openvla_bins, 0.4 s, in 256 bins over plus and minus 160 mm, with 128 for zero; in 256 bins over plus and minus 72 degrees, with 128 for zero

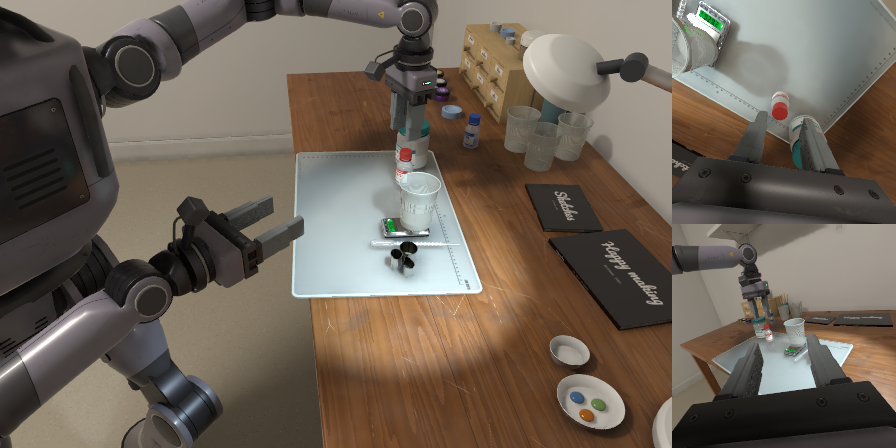R -77 -9 757, 73 -42 54, 68 45 -57, 56. L 131 -181 1044, -1 80 61, -45 -55 71, 42. Camera 606, 0 -80 -60

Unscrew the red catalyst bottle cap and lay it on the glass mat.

128 128 128 128 128 128 152 128 132 131 128 128 128 113
